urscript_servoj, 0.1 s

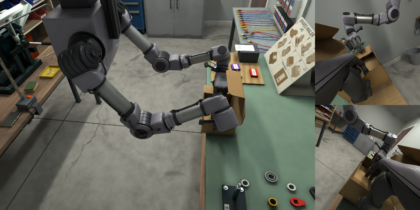R joints 26 0 93 54 -105 -65, 521 -107 911, 2 25 -97, 5 97 25, 58, tips 15 8 125, 24 82 125, 5 80 124, -11 40 66, -27 37 60. L joints 36 -3 71 51 -105 -71, 543 81 880, -14 -25 -96, 0 97 -25, 0, tips 15 -36 108, 21 -50 109, 5 -45 63, -12 -43 56, -28 -40 50. Torso joints 468. Base. Camera 367 -829 1660, -10 73 -67, 99 9 -5
servoj([0.4525, -0.0085, 1.6268, 0.9361, -1.8393, -1.1320]) # right
rq_move(102) # right
set_thumb([0.015, 0.008, 0.125]) # right
set_index([0.024, 0.082, 0.125]) # right
set_middle([0.005, 0.080, 0.124]) # right
set_ring([-0.011, 0.040, 0.066]) # right
set_little([-0.027, 0.037, 0.060]) # right
servoj([0.6200, -0.0610, 1.2369, 0.8983, -1.8411, -1.2425]) # left
rq_move(255) # left
set_thumb([0.015, -0.036, 0.108]) # left
set_index([0.021, -0.050, 0.109]) # left
set_middle([0.005, -0.045, 0.063]) # left
set_ring([-0.012, -0.043, 0.056]) # left
set_little([-0.028, -0.040, 0.050]) # left
set_torso([0.468])
set_base([0.000, 0.000, 0.0000])

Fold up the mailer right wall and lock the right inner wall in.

servoj([0.4659, -0.1069, 1.6057, 0.6786, -1.9023, -1.1870]) # right
rq_move(120) # right
set_thumb([0.015, 0.012, 0.125]) # right
set_index([0.024, 0.077, 0.125]) # right
set_middle([0.005, 0.079, 0.125]) # right
servoj([0.6156, -0.0599, 1.2304, 0.9015, -1.8399, -1.2475]) # left
set_thumb([0.016, -0.042, 0.106]) # left
set_index([0.020, -0.042, 0.104]) # left
set_middle([0.005, -0.044, 0.063]) # left
